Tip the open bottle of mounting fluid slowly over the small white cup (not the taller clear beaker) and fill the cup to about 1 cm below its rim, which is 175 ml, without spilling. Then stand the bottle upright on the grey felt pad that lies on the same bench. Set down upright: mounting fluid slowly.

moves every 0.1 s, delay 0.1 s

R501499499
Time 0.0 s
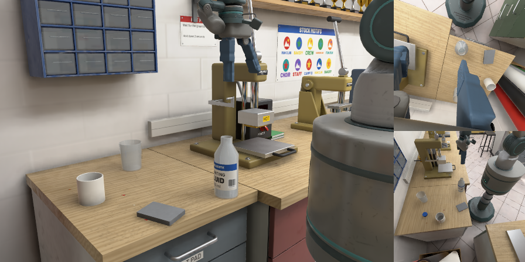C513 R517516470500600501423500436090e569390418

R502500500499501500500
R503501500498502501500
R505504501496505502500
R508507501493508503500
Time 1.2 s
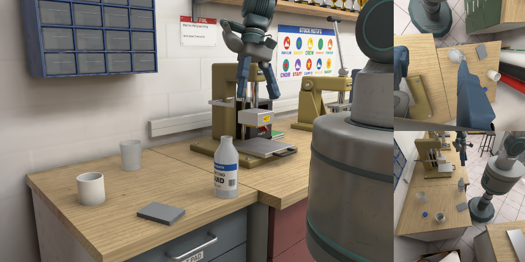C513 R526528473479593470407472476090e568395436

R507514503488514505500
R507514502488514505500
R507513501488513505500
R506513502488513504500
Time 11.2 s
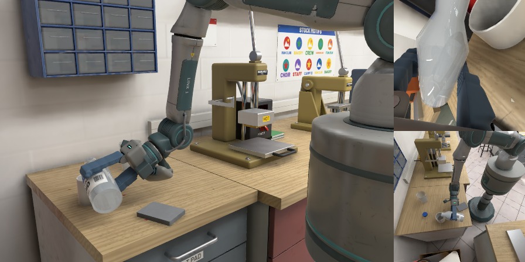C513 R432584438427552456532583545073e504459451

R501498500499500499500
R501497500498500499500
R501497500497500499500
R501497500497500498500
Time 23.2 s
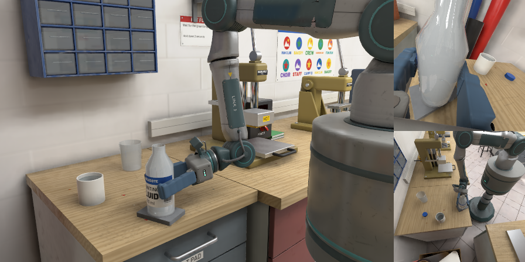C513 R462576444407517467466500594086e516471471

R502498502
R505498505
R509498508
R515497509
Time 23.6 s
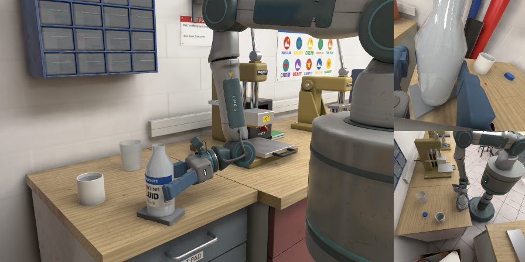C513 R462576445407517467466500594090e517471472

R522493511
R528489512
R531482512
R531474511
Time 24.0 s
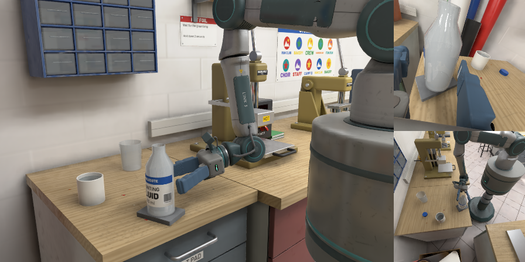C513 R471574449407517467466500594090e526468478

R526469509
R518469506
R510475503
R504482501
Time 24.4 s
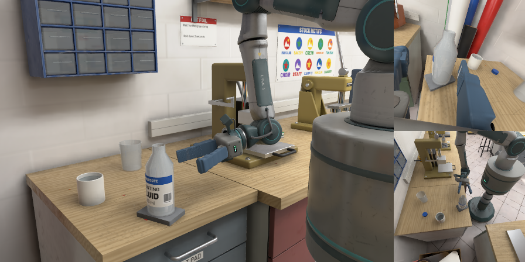C513 R482562453407517467467500594090e538457483

R501489500
hold
hold
hold
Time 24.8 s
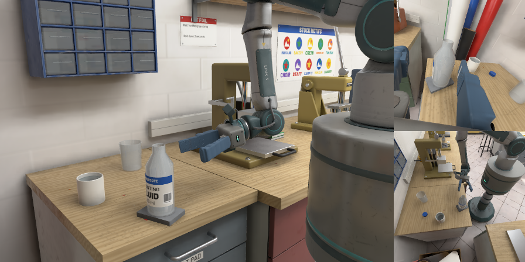C513 R483557454407517467466500594090e540452482

hold
hold
R500499498
hold
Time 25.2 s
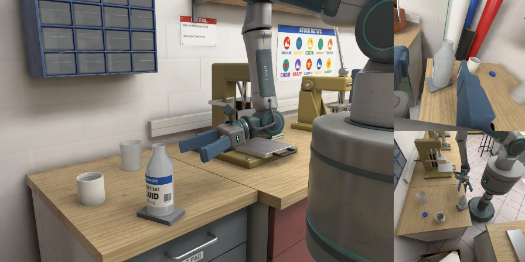C513 R483557454407517467466500594090e540452482

hold
hold
hold
hold
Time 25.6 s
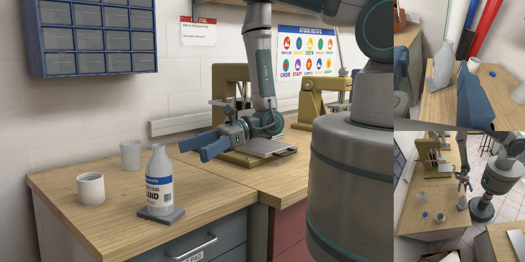C513 R483557454407517467466500594090e540452482

hold
hold
hold
hold
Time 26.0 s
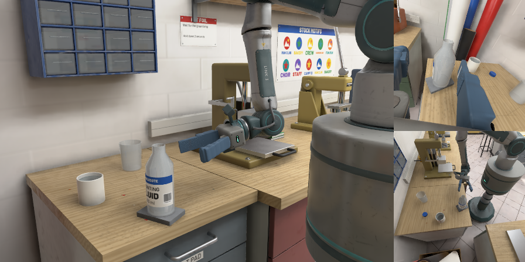C513 R483557454407517467466500594090e540452482

hold
hold
hold
hold
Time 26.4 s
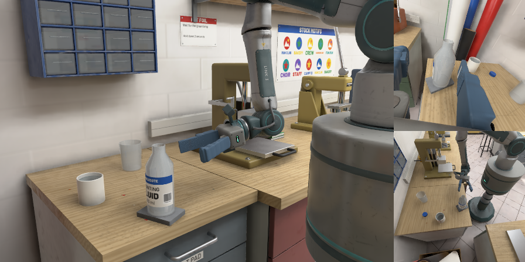C513 R483557454407517467466500594090e540452482

hold
hold
hold
hold
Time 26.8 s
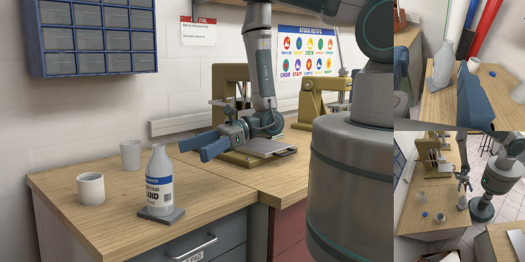C513 R483557454407517467466500594090e540452482

done
